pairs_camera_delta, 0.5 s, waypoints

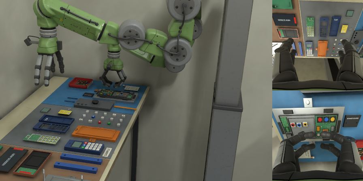R -114 -20 1972, -5 93 36, -98 -12 17, 13, tips 18 -14 131, 18 14 131, -18 15 131, -18 -14 131. L -318 -55 1492, -4 93 36, 20 -35 92, 126, tips 18 74 147, 18 -74 147, -18 -74 147, -18 74 147. Base. Camera 1616, 4 -93 -37

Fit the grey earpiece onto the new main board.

R: position x=+48 y=+7 z=+8 rotation rx=+0.0 ry=+0.1 rz=-0.4 thumb thumb_x=+0 thumb_y=+0 thumb_z=+0 index index_x=+0 index_y=+0 index_z=+0 middle middle_x=+0 middle_y=+0 middle_z=+0 ring ring_x=+0 ring_y=+0 ring_z=+0 | L: position x=+1 y=+0 z=+0 rotation rx=-0.1 ry=+0.0 rz=+0.1
